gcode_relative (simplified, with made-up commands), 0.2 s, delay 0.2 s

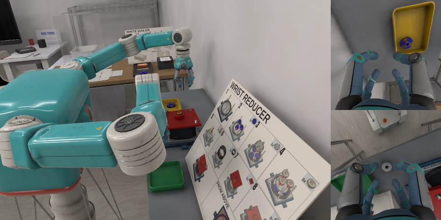R 372 -127 49, -1 1 -100, 93 37 0, 43, tips 0 -29 123, 28 0 123, 0 28 123, -28 0 123. L 548 270 111, 0 0 -100, -81 -58 0, 44, tips 0 29 123, 29 0 123, 0 -29 123, -29 0 123. Base. Camera 363 -820 510, 7 90 -43, 99 -11 -8

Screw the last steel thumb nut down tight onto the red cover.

T1 G91 G1 X-0.8 Y1.6 Z-11.6 A0.0 B0.0 C0.0 S43.4
T2 G91 G1 X0.0 Y0.0 Z0.0 A0.0 B0.0 C0.0 S44.7
